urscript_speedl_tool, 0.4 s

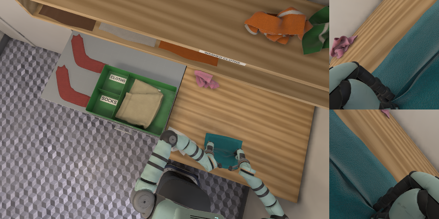R 460 1278 -25, 0 100 0, 21 0 98, 1, tips 12 27 105, 17 41 105, 2 41 104. L 284 1276 18, 0 100 0, -26 0 -97, 3, tips 13 -27 105, 18 -42 105, 5 -44 104. Base. Camera 2073, 0 98 21, 100 0 0

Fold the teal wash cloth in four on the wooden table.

speedl(in_tool([0.000, 0.001, -0.029, 0.00, 0.00, 0.00]), a=5) # right
rq_move(255) # right
set_thumb([0.000, 0.000, 0.000]) # right
set_index([-0.001, -0.003, -0.001]) # right
set_middle([0.001, -0.003, -0.001]) # right
speedl(in_tool([0.000, -0.002, -0.029, 0.00, 0.00, 0.00]), a=5) # left
rq_move(255) # left
set_thumb([0.000, -0.003, -0.002]) # left
set_index([0.000, 0.000, 0.000]) # left
set_middle([-0.001, 0.003, -0.002]) # left
set_base([0.000, 0.000, 0.000])
